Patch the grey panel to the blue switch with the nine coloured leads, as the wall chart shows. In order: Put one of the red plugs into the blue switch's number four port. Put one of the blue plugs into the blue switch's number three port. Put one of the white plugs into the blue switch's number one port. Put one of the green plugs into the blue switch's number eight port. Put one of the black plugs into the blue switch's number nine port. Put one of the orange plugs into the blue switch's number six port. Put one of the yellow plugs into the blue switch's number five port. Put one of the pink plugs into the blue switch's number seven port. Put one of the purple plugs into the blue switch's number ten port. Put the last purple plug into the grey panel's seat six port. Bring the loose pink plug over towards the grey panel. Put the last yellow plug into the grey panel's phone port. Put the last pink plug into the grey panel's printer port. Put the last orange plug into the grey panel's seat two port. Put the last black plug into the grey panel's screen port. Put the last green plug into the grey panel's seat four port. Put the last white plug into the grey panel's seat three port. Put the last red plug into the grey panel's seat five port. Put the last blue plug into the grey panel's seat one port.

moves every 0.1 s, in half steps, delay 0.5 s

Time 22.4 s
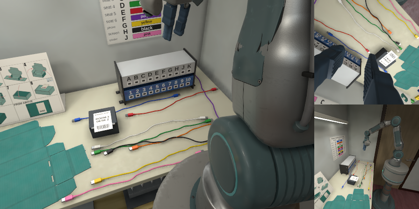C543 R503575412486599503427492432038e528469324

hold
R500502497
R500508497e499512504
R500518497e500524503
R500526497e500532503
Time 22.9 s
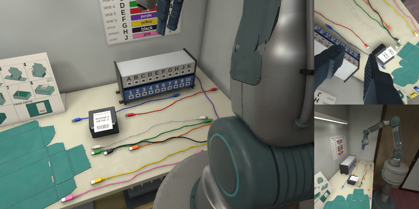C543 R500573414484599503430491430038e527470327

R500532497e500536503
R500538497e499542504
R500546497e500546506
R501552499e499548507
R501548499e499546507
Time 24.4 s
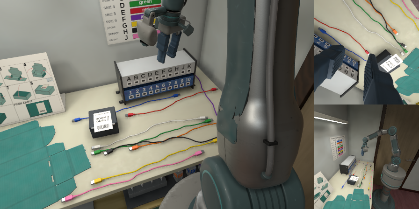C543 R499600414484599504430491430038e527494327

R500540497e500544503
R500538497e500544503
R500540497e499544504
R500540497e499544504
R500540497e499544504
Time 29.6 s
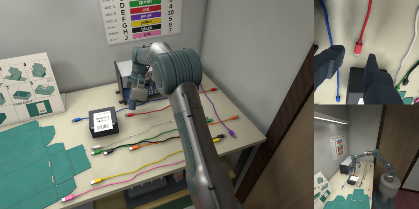C543 R464670428477594476521481404038e509575360

R500536498
R500528498
R500520500
R500514500
R502506500
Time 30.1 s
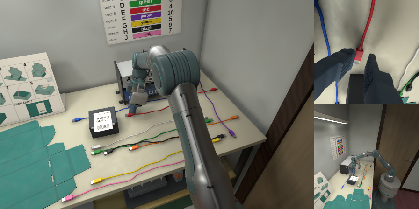C543 R463677428477594476521481404021e508577361

R502504500500500500492
hold
hold
R502506500502500500500
R502506500502500500493
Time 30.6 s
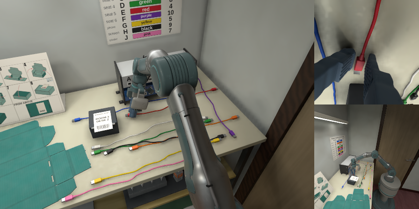C543 R463683428477594476521481404021e507580363

R502506500502500500493
R502506500500500500494
hold
R502502500
R502488500
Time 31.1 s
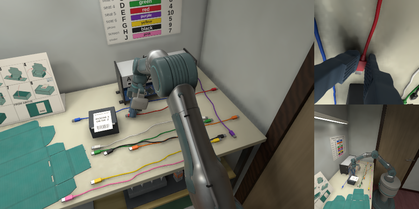C543 R463683428477594476521481404013e507580364

R502470500
R500456498
R501456496
R500472498
hold
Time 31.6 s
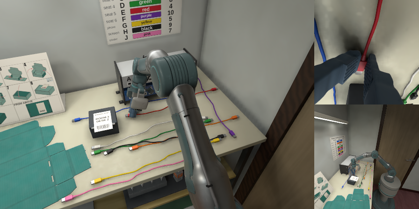C543 R463683428477594476520480404012e507580364

hold
R502498498
hold
R507490497500506500500
R511482494500514500500
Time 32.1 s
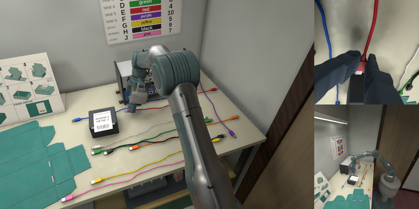C543 R463675428477594476520481404012e508577361

R519470491500524500500
R525462489500532500500
R529458492498538500500
R530460492498538498500
R534464495498538498500
R534466497498538500500
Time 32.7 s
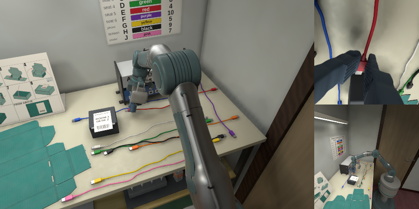C543 R464674428476594477518480404012e509575360

R535472500498538500500
R537478505498538501500
R540486510500538500500
R541494516500538500500
R538502522499538498500
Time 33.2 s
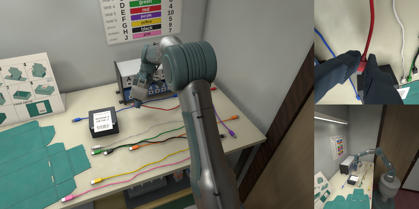C543 R471665426470594485483480404012e516566352

R533512528497538499500
R526518533498538501500
R521520538500538500500
R515522539500540500500
R509524542500540500500
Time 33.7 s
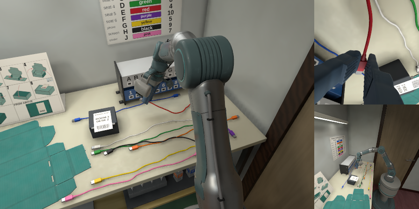C543 R481660428466594496451478416012e522560346

R507526542500538500500
R505524543502536501500
R502522539502532501500
R500518535502526501500
R496514528500516500500
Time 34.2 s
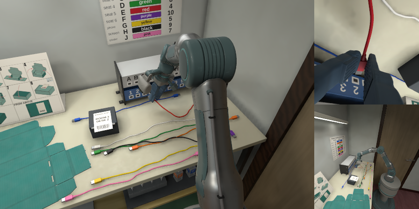C543 R487664437466594505427477436012e524563350

R495510523500508500500
R496504513
hold
hold
hold
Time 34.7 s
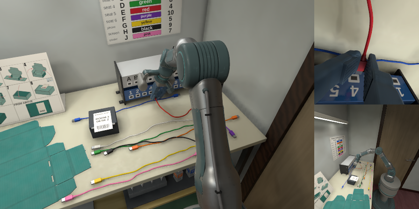C543 R489672449469594516409476465012e523567355

hold
hold
R496496501501500504500
R491496504502500507500
R492496506503500505500
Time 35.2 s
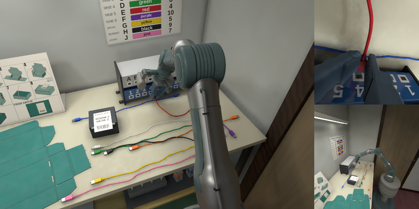C543 R488674452470594517408476468012e522570358

R496496507
R496498507
R496498507
hold
R499498502
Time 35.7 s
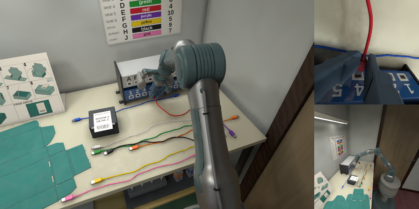C543 R487674453468593517409474468012e522570358

R499498502
hold
hold
R498498506
R497498512
